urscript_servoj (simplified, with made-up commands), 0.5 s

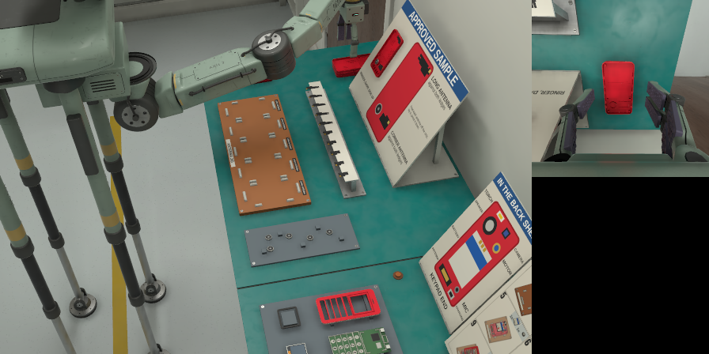R joints 5 102 -83 52 -84 104 -133, 837 236 89, -1 0 -100, -1 100 0, 82. Torso joints 549. Base. Camera 366 -1396 1203, 9 71 -70, 98 -17 -5
servoj([0.0949, 1.7881, -1.4446, 0.9001, -1.4644, 1.8117, -2.3173])
rq_move(81)
set_torso([0.549])
set_base([0.000, 0.000, 0.0000])

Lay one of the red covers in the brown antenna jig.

servoj([0.0761, 1.7509, -1.4720, 0.8575, -1.4970, 1.7622, -2.3534])
